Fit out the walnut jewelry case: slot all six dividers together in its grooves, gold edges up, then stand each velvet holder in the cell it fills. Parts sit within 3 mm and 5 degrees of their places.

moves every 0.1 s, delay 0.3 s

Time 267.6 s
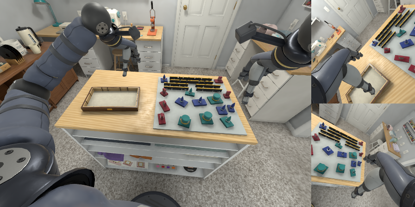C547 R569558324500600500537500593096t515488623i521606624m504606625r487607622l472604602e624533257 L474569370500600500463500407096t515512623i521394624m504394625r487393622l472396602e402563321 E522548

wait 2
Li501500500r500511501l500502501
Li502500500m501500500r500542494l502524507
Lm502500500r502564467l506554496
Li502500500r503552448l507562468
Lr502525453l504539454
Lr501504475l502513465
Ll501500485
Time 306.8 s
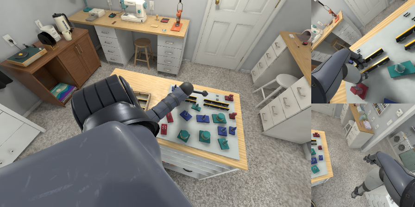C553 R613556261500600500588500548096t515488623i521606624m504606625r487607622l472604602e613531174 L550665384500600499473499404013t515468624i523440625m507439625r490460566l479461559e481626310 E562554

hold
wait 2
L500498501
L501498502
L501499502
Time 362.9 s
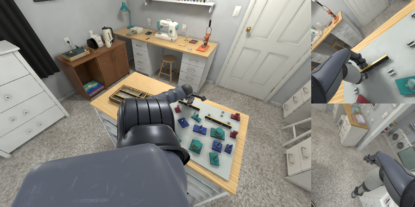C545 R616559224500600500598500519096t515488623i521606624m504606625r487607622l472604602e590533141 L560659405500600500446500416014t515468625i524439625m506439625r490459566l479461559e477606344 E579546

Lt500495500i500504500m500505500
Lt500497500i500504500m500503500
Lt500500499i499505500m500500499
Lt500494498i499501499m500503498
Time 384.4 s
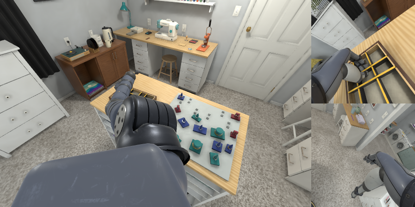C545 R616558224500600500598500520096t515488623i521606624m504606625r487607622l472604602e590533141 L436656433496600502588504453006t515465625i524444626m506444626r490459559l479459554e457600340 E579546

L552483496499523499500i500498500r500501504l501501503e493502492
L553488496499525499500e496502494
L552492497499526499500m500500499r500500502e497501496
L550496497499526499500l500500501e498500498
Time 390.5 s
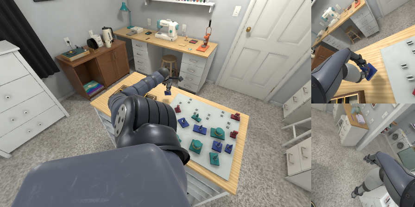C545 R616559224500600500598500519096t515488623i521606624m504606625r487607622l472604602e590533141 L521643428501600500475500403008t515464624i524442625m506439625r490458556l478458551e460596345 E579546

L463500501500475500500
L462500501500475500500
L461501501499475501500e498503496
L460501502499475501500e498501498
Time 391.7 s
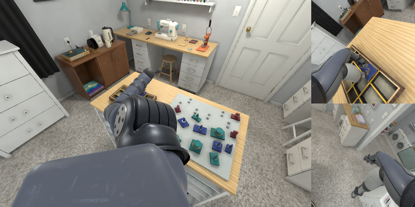C545 R616558224500600500598500520096t515488623i521606624m504606625r487607622l472604602e590533141 L475646429500600500566500425008t515464624i524442625m506439625r490457556l478458550e456602337 E579546

hold
L500502499
L500504499501500501500
L500504499
L501504499
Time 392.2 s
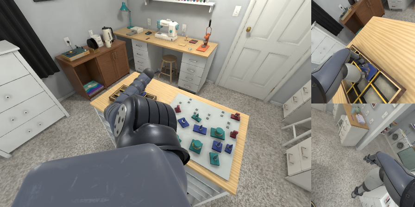C545 R616558224500600500598500520096t515488623i521606624m504606625r487607622l472604602e590533141 L475646429500600501566500425008t515464624i524442625m506439625r490457556l478458550e456602337 E579546

L500505499
L500505500
L500503500
hold
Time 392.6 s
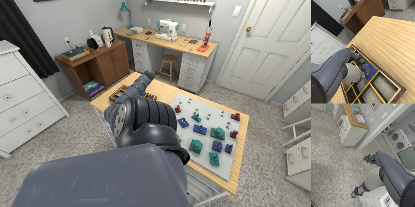C545 R616558224500600500598500520096t515488623i521606624m504606625r487607622l472604602e590533141 L475648429499600501566502425008t515464624i524442625m506439625r490457556l478458550e456603336 E579546

hold
L499501499
L499503499
L500505500
L500505500
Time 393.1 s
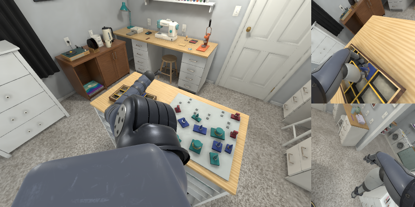C545 R616558224500600500598500520096t515488623i521606624m504606625r487607622l472604602e590533141 L475649429499600501566501425008t515464624i524442625m506439625r490457556l478458550e456603336 E579546

L500505500
L500505500
L500505500
L500505500
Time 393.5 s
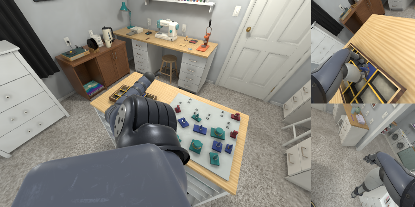C545 R616558224500600500598500520096t515488623i521606624m504606625r487607622l472604602e590533141 L475651428499600501566501425008t515464624i524442625m506439625r490457556l478458550e457604335 E579546

L500505500
L500504500t502489497m499507497
L500503500
hold
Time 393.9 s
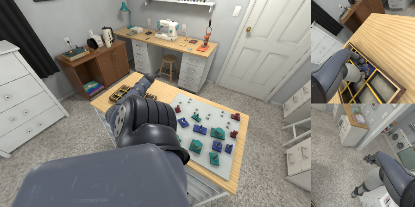C545 R616558224500600500598500519096t515488623i521606624m504606625r487607622l472604602e590533141 L475654429499600501566502425008t515464624i524442625m506439625r490457556l478458550e457605335 E579546

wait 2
L500501500t501494498i499503499m500503499
L500500500t500499500i500499500m500500501
Lt500502500i500498500m500498500
L500498500t500503500i500497500m500497500
L500490500t500504500i500496500m500496499
L502480499t500506500i500494500m500495500r500501502l500501501
L509475497500503500500t500504500i500496500m500497500r500503503l501502505e494493502
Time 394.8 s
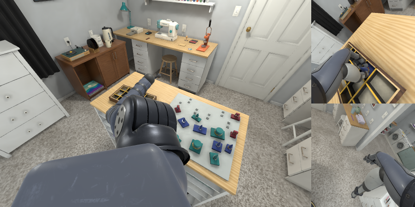C545 R616558224500600500598500520096t515488623i521606624m504606625r487607622l472604602e590533141 L475654429499600501566502425010t515465625i524441626m506439626r490457556l478458550e458605335 E579546

L519474494500507500500m501500501r500501505l500502504e494493502
L535481489500513500500m501502500r500501503l501502506e498498501
L549491484500517500500r500499505e502502500
L557497482499519500500r500501505l501500504e505503501
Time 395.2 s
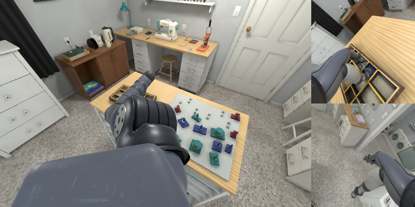C545 R616558224500600500598500519096t515488623i521606624m504606625r487607622l472604602e590533141 L476647428499600502565502424021t515471625i524436625m506434625r490458557l478459552e456603336 E579546

L559499482499520500500r500501505l500500502e508502504
L559499482500520500500l500500502e510501506
L558500481500519499500l500500501e512500508
L558500481499518499500
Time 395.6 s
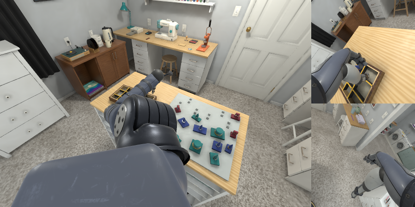C545 R616558224500600500598500519096t515488623i521606624m504606625r487607622l472604602e590533141 L496642422499600502545502411021t515471625i524435625m507435625r490459563l479461558e457603336 E579546

L559500481499518499500
L559499482500518499500
L559500482500517500500
L558500482500516500500e527497514
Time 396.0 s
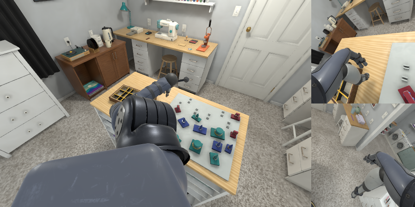C545 R616558224500600500598500519096t515488623i521606624m504606625r487607622l472604602e590533141 L522642414500600501518501402021t515471625i524435625m507436625r490460566l479461560e462603340 E579546

L558500482499515499500e529496513
L558499481499514499500
L558499481500514500500
L558500481500513500500
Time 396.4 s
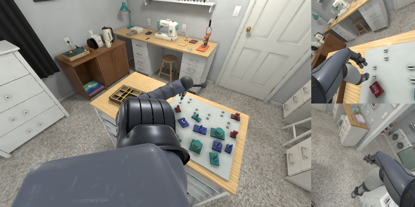C545 R616558224500600500598500519096t515488623i521606624m504606625r487607622l472604602e590533141 L548642406500600501492501400021t515471625i524435625m507436625r490460566l479461560e473603345 E579546

L559500482499511499500
L559500482499510499500
L559499481500509499500
L558499481500508499500
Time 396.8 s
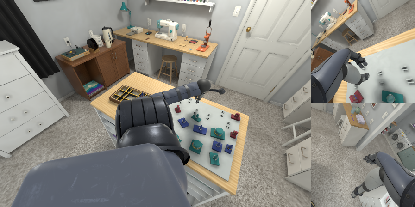C545 R616559224500600500598500519096t515488623i521606624m504606625r487607622l472604602e590533141 L573642398499600501472501404021t515471625i524435625m507436625r490460566l479461560e490603349 E579546

L558499481500507500500
L559500481500505500500
L558501481500504499500
L555505482
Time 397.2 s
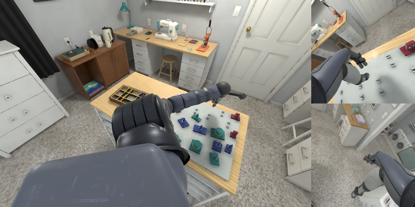C545 R616559224500600500598500519096t515488623i521606624m504606625r487607622l472604602e590533141 L599642390500600500459500409021t515471625i524435625m507436625r490460566l479461560e511605346 E579546

L548509484
L534513489
L519514494
L507510498
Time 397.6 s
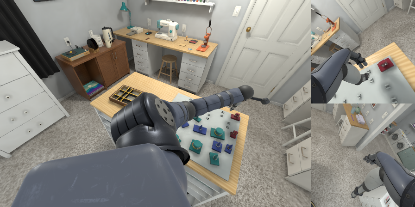C545 R616559224500600500598500519096t515488623i521606624m504606625r487607622l472604602e590533141 L624643383500600500453499412021t515471625i524435625m507436625r490460566l479461560e535600338 E579546

hold
hold
L499500500500500500500
hold
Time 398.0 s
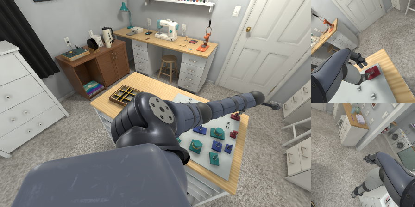C545 R616559224500600500598500520096t515488623i521606624m504606625r487607622l472604602e590533142 L635648379500600500453500412021t515471625i524435625m507436625r490460566l479461560e546596332 E579546

L500500500
Le502504494
hold
Le502504494
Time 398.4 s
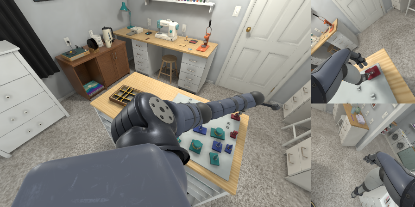C545 R616559224500600500598500520096t515488623i521606624m504606625r487607622l472604602e590533141 L635648379500600500453500412021t515471625i524435625m507436625r490460566l479461560e546596332 E579546

hold
hold
hold
L500507499
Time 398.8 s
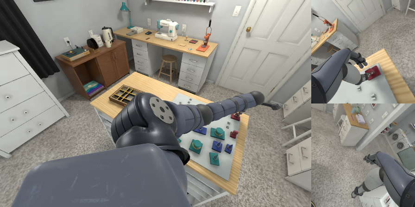C545 R616559224500600500598500519096t515488623i521606624m504606625r487607622l472604602e590533141 L635648379500600500453500412021t515471625i524435625m507436625r490460566l479461560e547597330 E579546

L500513499501501500500
L500514499
L500511500
L500506500
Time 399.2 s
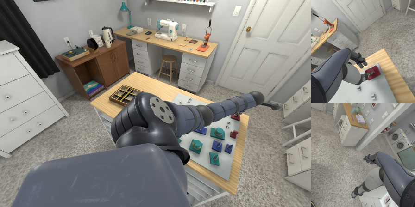C545 R616558224500600500598500519096t515488623i521606624m504606625r487607622l472604602e590533141 L635649379500600500453500412021t515471625i524435625m507436625r490460566l479461560e547598329 E579546

hold
hold
Lt500495500i500505500m500504500
Lt500494500m500505500
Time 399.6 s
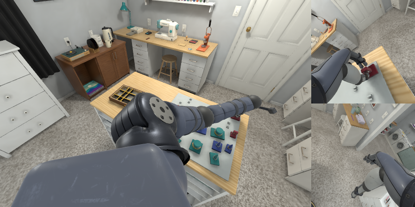C545 R616559224500600500598500520096t515488623i521606624m504606625r487607622l472604602e590533141 L635654379500600501452500412021t515471625i524435625m507436625r490460566l479461560e547598328 E579546

Lt500494500i500506500m500505500
Lt500494500i500506500m500505500
Lt500496500i500506500m500505500
Lt500497499i499502500m500501500
Lt501492497i499503498m499502498r500500499l500500499
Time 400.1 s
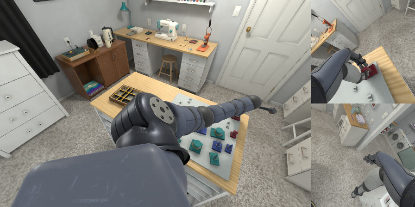C545 R616559224500600500598500520096t515488623i521606624m504606625r487607622l472604602e590533141 L635654379500600501452501412011t515466625i524440626m507440625r490460566l479461560e548598328 E579546

Lt501488495i498504497m499503497r500500497l501500497
Lt502486495i499506497m499505497
Lt502488496r500500497
Lr500500497l501500497
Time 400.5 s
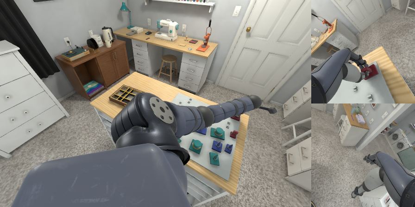C545 R616558224500600500598500520096t515488623i521606624m504606625r487607622l472604602e590533141 L635654379500600501452501412009t515466625i524442626m507441626r490460566l479461560e548598328 E579546

hold
Lt501489497r500500497
L499498500r500500497l500500498
L497491501
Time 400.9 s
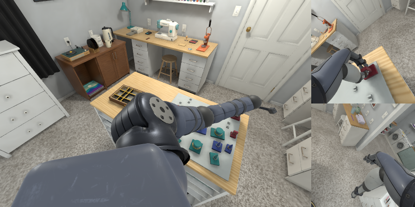C545 R616559224500600500598500520096t515488623i521606624m504606625r487607622l472604602e590533141 L635654379500600501452501412007t515464624i524442625m506441625r490460562l479461556e548598328 E579546

L493482502
L478475505r499499498l500499498
L462473508
L449477512
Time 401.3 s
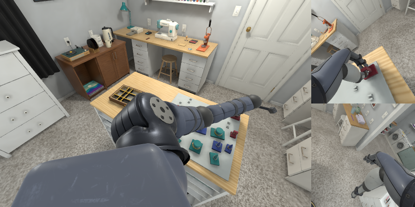C545 R616559224500600500598500519096t515488623i521606624m504606625r487607622l472604602e590533141 L634652379500600501452501412008t515464624i524442625m506441625r491460559l479461553e546599329 E579546

L442482513
L439488513r500498499l500499499
L439493513
L439497514499499501500
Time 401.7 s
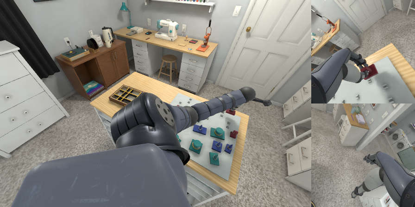C545 R616559224500600500598500520096t515488623i521606624m504606625r487607622l472604602e590533141 L620642383500600501452501412008t515464624i524442625m506441625r490460557l479460552e531606335 E579546

L438499514e442500511
L438500513
L438500513500500500500
L439500514
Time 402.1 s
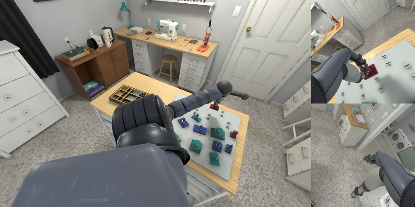C545 R616559224500600500598500520096t515488623i521606624m504606625r487607622l472604602e590533141 L594638388500600501453501412007t515464624i524442625m506441625r490458556l478459551e507610342 E579546

L439499514
L439500513500499501500
L439500513
L439500513
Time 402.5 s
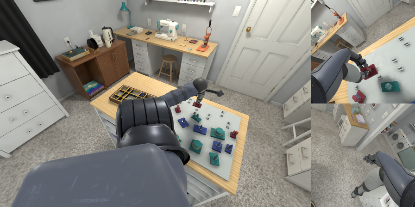C545 R616559224500600500598500520096t515488623i521606624m504606625r487607622l472604602e590533141 L567638394501600501453501412007t515464624i524442625m506441625r490458556l478459551e482609342 E579546

L439500513
L439501513
L439501513
L440500513500499500500
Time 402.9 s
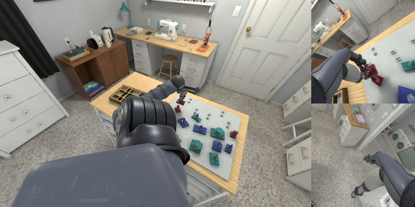C545 R616559224500600500598500520096t515488623i521606624m504606625r487607622l472604602e590533141 L540638399500600501454501411007t515464624i524442625m506441625r490458556l478459551e462608335 E579546

L440500514
L439501514
L439500513
L439500513
